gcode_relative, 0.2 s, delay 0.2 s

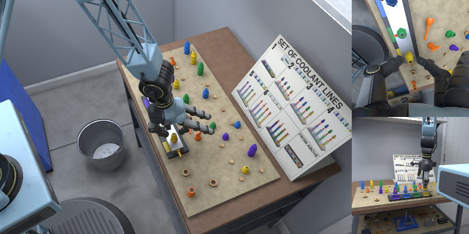R 568 -15 105, 13 -7 -99, 88 -46 15, 32, tips 0 -29 176, 30 123 158, 0 27 178, -30 125 157. Base. Camera 297 -450 957, 30 47 -83, 84 -54 0

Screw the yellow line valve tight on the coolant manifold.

G91 G1 X-0.3 Y-0.8 Z0.1 A-0.4 B0.0 C14.6 S32.4
